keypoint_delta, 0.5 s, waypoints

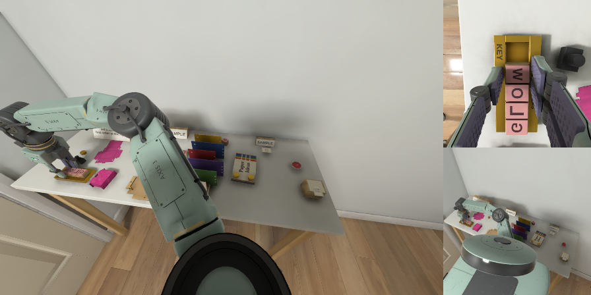R -598 463 341, -25 97 4, 13 -1 99, 32. Base. Camera 503, 0 71 70, 100 0 0

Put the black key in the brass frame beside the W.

R500476500497500496502501505 B500500500
